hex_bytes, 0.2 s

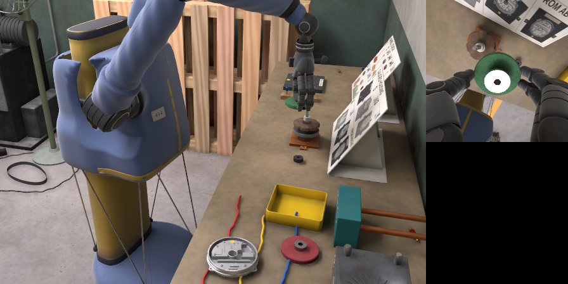R 306 617 1486, 0 100 0, 8 0 -100, 91, tips 0 -58 177, 15 56 178, -15 56 178. Base. Camera 820, 0 47 88, 100 1 0

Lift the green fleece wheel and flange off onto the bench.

6579DB8CF80B7FE8947F8800800800800800800800800800800800800
